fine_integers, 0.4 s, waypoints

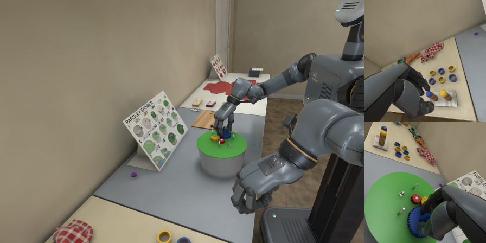R 506 5 164, 0 0 -100, 82 57 0, 19, tips 16 29 124, 25 65 125, 6 63 124, -14 43 56. L 474 519 289, -1 -1 -100, -97 -25 1, 23, tips 16 -27 124, 25 -67 125, 6 -67 125, -13 -40 66. Base. Camera 565 835 662, 15 -87 -47, -99 -13 -7
50645,507,16351,-14586,-27776,35,1870,1621,2879,12367,2510,6465,12490,560,6333,12430,-1356,4281,5627,47447,51904,28878,24768,-19113,58,2330,1648,-2714,12386,2533,-6698,12484,560,-6691,12473,-1313,-4046,6636,0,0,0

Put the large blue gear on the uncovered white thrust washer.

50656,431,20243,-14587,-27776,36,2837,1671,2519,12365,2581,6934,12489,560,6766,12429,-1342,4074,6388,47403,51994,28833,24767,-19113,55,2332,1657,-2705,12385,2486,-6706,12481,560,-6697,12470,-1335,-4053,6564,0,-2,-6
